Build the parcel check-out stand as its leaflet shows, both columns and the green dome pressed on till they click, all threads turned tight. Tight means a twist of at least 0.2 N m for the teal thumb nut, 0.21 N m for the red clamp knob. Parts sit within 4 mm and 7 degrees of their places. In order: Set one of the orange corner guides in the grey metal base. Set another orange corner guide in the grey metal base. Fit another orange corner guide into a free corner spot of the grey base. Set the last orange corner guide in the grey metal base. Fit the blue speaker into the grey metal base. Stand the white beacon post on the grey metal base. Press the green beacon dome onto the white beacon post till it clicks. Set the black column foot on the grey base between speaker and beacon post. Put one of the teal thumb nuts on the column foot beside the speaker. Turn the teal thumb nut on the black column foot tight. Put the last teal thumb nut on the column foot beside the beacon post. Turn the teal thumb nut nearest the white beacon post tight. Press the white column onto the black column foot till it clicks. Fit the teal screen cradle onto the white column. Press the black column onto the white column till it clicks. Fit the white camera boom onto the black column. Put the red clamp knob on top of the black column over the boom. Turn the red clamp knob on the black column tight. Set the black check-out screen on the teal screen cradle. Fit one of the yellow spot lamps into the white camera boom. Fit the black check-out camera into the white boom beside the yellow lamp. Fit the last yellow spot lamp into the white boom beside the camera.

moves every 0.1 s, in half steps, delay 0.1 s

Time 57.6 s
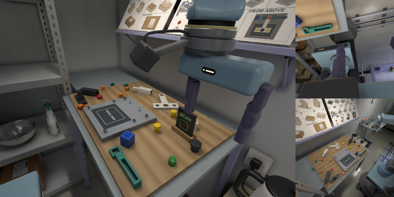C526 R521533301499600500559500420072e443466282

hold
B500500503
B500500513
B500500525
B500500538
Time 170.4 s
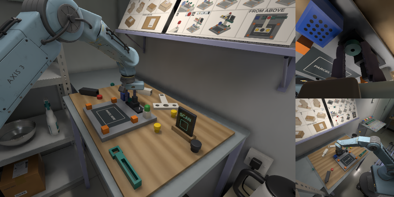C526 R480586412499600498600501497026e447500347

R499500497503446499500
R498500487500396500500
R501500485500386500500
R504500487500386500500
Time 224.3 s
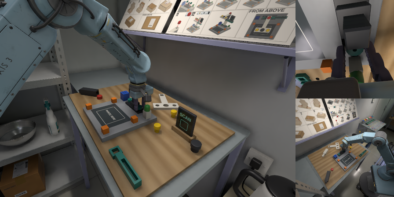C526 R493587392500600499568501573032e452492336

R515500499500390500492
R508500501500446500500
R497500503500538500500
R489500503500596500500e465498524
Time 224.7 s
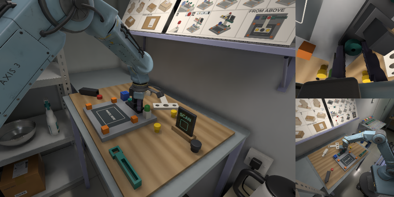C526 R495587392500600499523501597027e458493332

R488500504500612500500e458498526
R489500507500616500497e460502527
R491500510500618500500e462506527
R492500510500620500500e461510529
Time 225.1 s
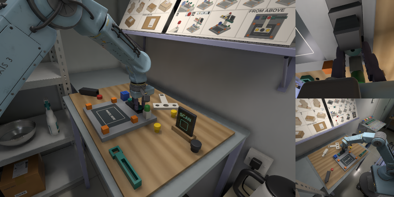C526 R493587393500600499587501549026e451493338

R496500513500620500500e462512532
R498500508500576500505
R497500497500482500500
R498500487500408500500
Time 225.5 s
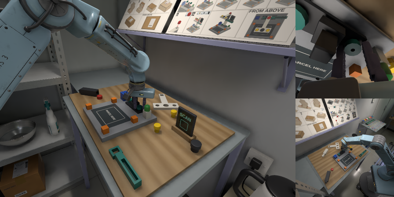C526 R492587395500600500599500488031e444494343

R504498487500384500500
R508500488500380500500
R510500489500382500500
R511500491500386500500
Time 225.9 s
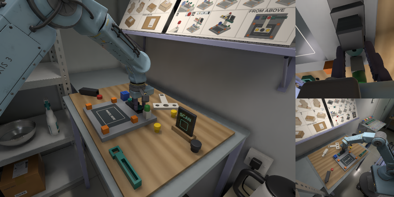C526 R493587392499600499582501558031e451492337

R514500496500388500500
R513500500500416500493
R504500501500500500500
R492500504500578500500e470498520
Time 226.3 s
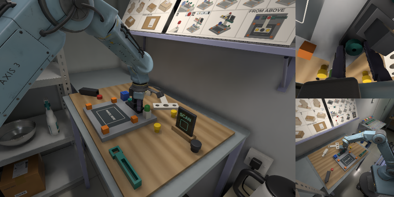C526 R496587391500600499518501598031e459493332

R487500508500610500500
R487500508500614500500
R491500508500614500500
R492500510500614500497
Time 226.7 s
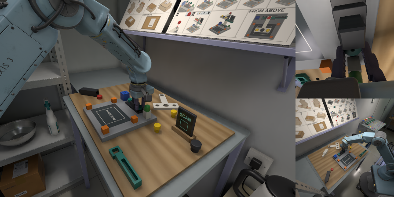C526 R493587393499600499583501556026e452492337

R495500509500598500500
R498500508498574499500
R499500504498540499500
R500500500500514500500
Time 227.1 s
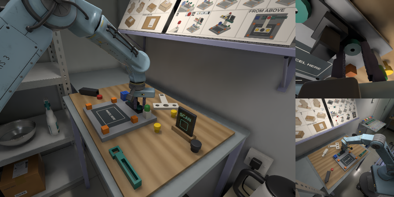C526 R492587395500600499600500495026e446494342

R500500500
hold
R501500498500492500506
R498500493500456500500
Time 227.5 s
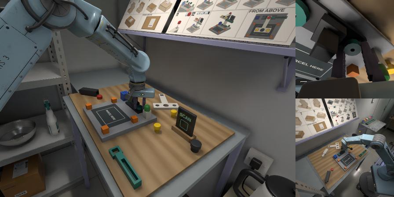C526 R492587395500600499600500493026e445494342

R497500489500416500500
R502498488500396500500e525490476
R508500488500394500500e526494477
R509500490500394500500
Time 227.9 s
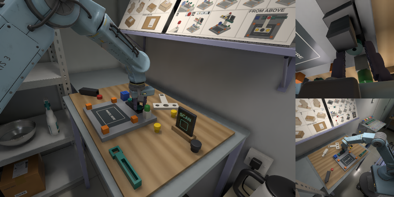C526 R492587392500600499586501551032e449492338

R513498492500394500500
R514498496500394500500
R513500500500410500492
R503502503502486501500
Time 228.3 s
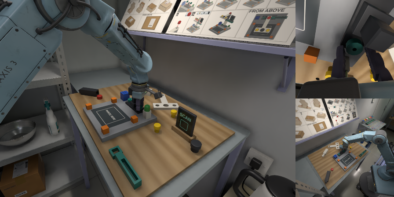C526 R495587391500600499524501597032e456492334

R492500504502568501500
R489500503500606500500
R488500504500614500500
R489500507500618500496
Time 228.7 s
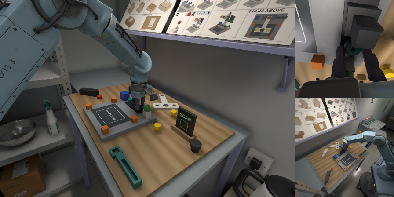C526 R494587392500600500557500582027e455492335

R492500510499616502500
R494500511500592500500e466510527
R503500497501464498500e509496490
hold
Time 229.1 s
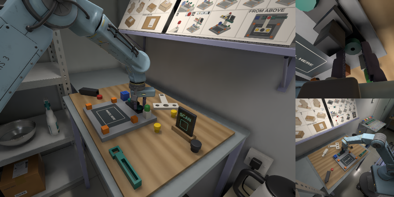C526 R492587394500600500599501517027e447493340

R504500495
hold
hold
R500500500500498500490
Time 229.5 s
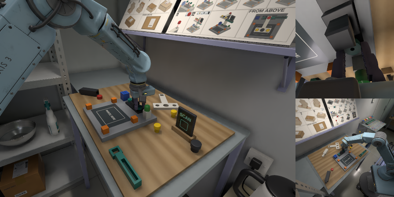C526 R493587393500600500589500546026e450492338

hold
hold
hold
R497500501500504500500
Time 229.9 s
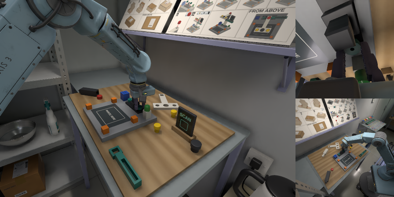C526 R493587393500600500589500546025e450492338

R497500503498516499500
R496498505497526501500
R496498505499530502500
R498498506500526500500
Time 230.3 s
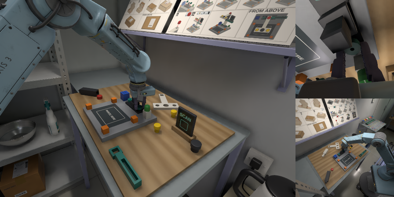C526 R493587393500600499594501535025e450493339

R499498504500516500500
R499498504502510501500
R499498504502510501500
R499498504500510500500
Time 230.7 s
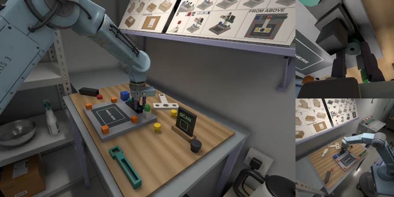C526 R493587393500600499597501526025e449493339

R499498504500510500500
hold
R499498504502506501500
hold
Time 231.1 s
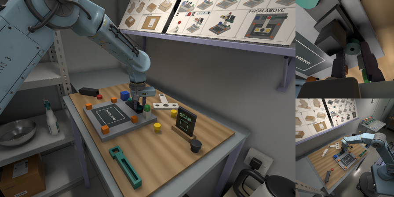C526 R493587393500600499597501522025e448493340

hold
R500500500500500500500
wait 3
R500500500500500500510
hold
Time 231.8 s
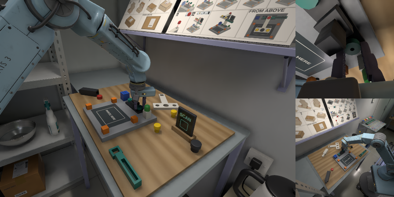C526 R493587394499600499598501522026e448493340

hold
hold
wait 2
R496500499
R492498499
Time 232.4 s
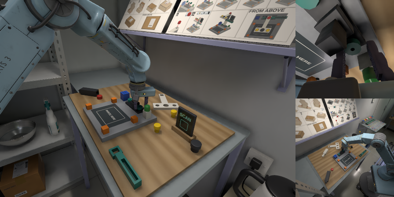C526 R493587393499600499598501522036e448493340

R492492499
R498486499
R500472500
R499458502500498500500
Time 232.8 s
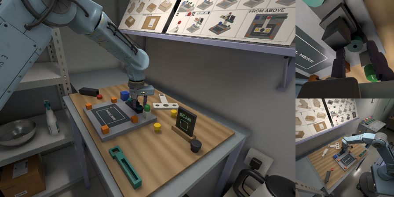C526 R492584393499600499598501522036e447492339

R496444507501492496500
R491440514500484494536
R484440529501468485500
R484448548501454479500
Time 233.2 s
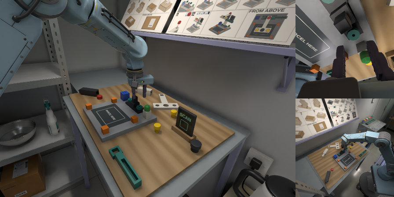C526 R490572396503600499595497530038e445488336

R488462570498442474500
R495480585495436469500
R503498594492434468500
R512510597488434467500
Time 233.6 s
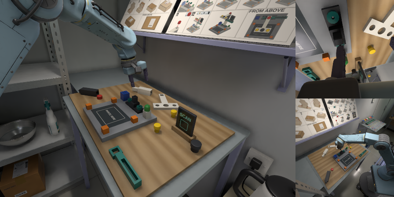C526 R489566411523597503570481569072e440490340

R520526593486436466500
R521536591482436465500
R522544587478438463500
R524550586474440464500
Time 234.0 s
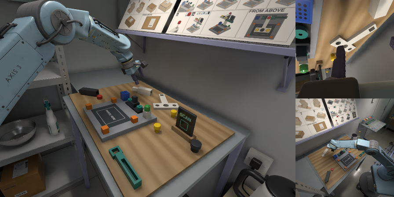C526 R492570429542591507531479593072e439503353

R523548577475448467500
R521542564478458470500
R515528543482470477500
R510520528487480487500
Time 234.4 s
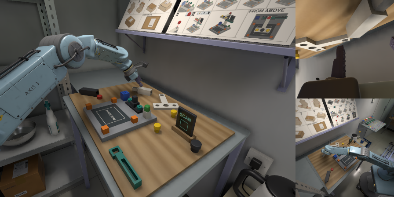C526 R497579445559580511489495599072e438522365

R504508512496492494500
hold
R500500500
hold
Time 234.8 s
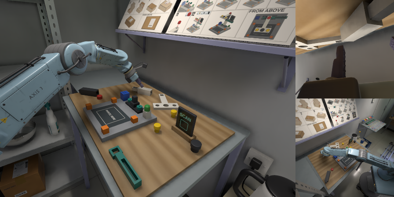C526 R498582449563577512480501598072e438528367

R502504501
R508524502
R515544505
R517552506
R515544505
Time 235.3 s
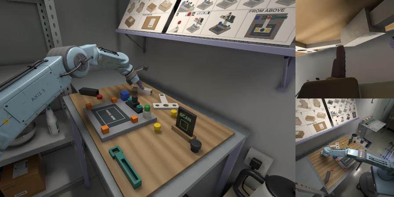C526 R500587450563577512481501598072e440532368

R511532506
R505518504
R501508503
hold
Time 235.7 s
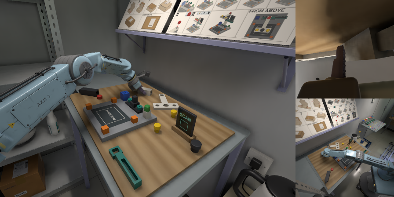C526 R502594450563577512481501598072e441538370

hold
R500498500500500500460
R500498500500500500460
R500500500500500500460
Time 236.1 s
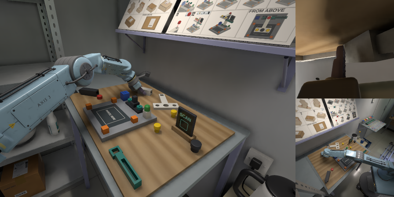C526 R502594451563577512481501598069e442538370

R500500500500500500460
R502502501500500500460
R502500501500500500490
R500500500500500500490
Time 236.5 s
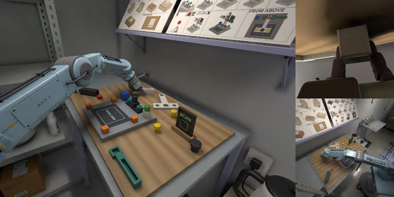C526 R502594451563577512481501598034e442538370

R500500500500500500490
R500500500500500500490
hold
hold
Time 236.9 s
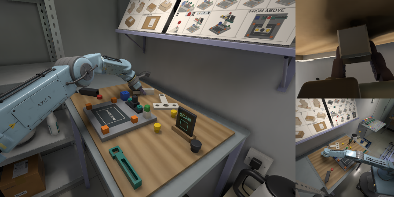C526 R502594451563577511481501598033e442539370

R500494500
R501484498502500501500
R498470493507502504500
R496460486515506511500
R493454477524510523500
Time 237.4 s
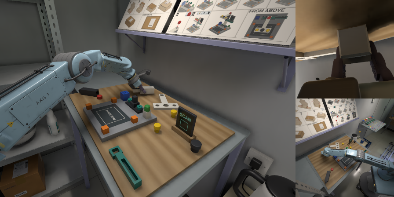C526 R502590450561578513482497598033e442535369

R488450467532514531500
R484448459538518540500
R483452456538522544500
R483454455534524549500
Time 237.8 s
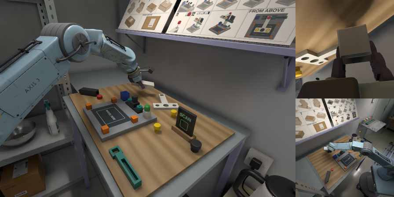C526 R499580442543586528497470596033e446514358

R482456452532522550500
R483460450529522552500
R482460446526524555500
R480462445522522556500
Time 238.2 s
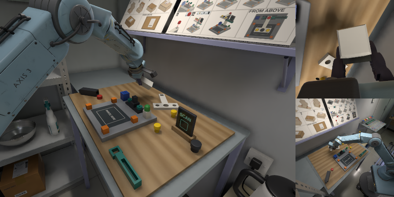C526 R495572433520589541524455586033e455498341

R481464443519522557500
R483466444517522558500
R483468442512520561500e545484426
R480472439509518562500
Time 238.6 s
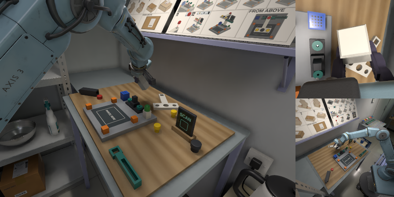C526 R491563420488583555560462570033e466491323

R480478439507516561500
R483482442503514556500
R486486451501510549500
R490490465500506534500
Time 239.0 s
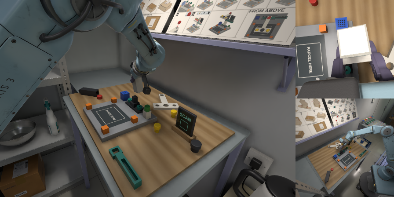C526 R487559408465571561578486561033e474489309

R495494477499504521500
R497498491501500511500
R501500498501500504500
hold
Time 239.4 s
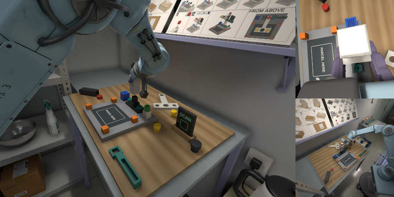C526 R485558403455564562581500559033e477490304

hold
hold
R501504498
R501508498
R501512498500498500500
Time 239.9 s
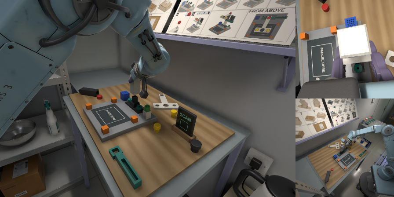C526 R485558403455564562581500558033e478490304

R501512498
R501510498
R500510500
R500510500
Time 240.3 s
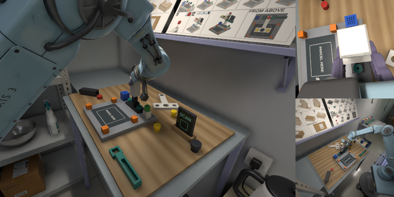C526 R485561403454564562581501559033e479491304

R500512500
R501510498
R502510501
R500510500
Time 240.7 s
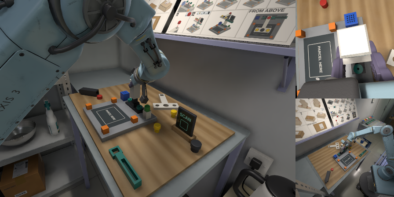C526 R485563403454564562581501559033e480492304

R500512500
R501510498
R503510499
R500510500
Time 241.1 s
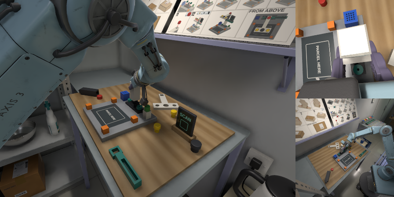C526 R485566403454564562581501559033e481493305

R500512500
R500510500
R500510500
R500510500498500499500
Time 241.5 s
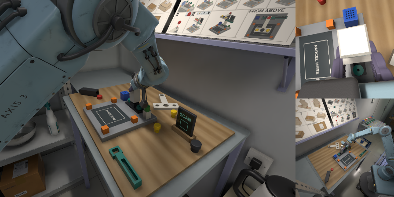C526 R485568403454564562581501559033e482494305

R500512500
R501514498497500501500
R501518498
R500522500496500501500
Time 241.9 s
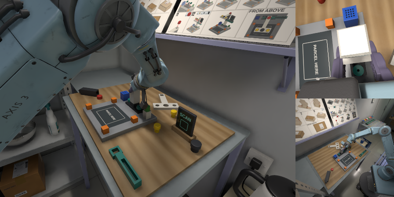C526 R485569403455564562581500559033e483495305

R500524500
hold
hold
R500512500498500499500
R500502500500500500500
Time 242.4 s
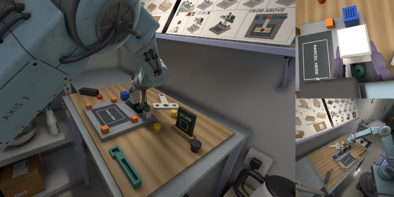C526 R485569403454564562581501559033e483495306

R500500500
R500500500500500500510
hold
hold
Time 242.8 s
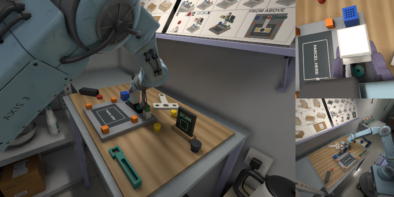C526 R485569403454564562581501559033e483495305

hold
hold
hold
R497500497
R495498496
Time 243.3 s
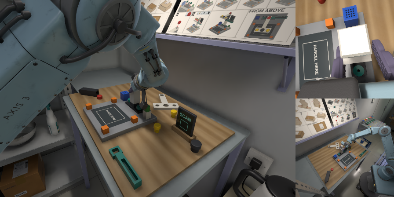C526 R485569403454564562581501559044e483495305

R497494495
R502488492
R509476484
R516464478
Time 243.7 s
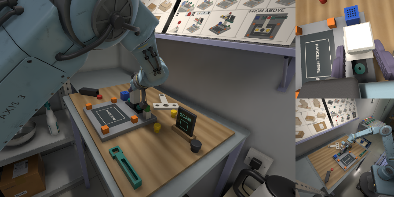C526 R485567401454564562581501559044e482494304

R519456475
R521454469499500497500
R518462459495500496500
R512480445490500492488
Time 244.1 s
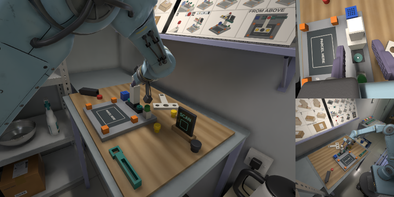C526 R489558395455565561581500559044e479489299

R501506427481500487500
R493526407475500481500
R486544394468500477500
R484554387464500476500
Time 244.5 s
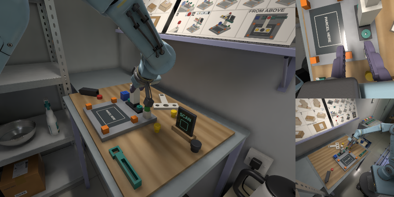C526 R489559380461575553581500559032e470481293

R482558382461500472500
R482558382461500472500
R480556382463500473500
R482554382463500473500
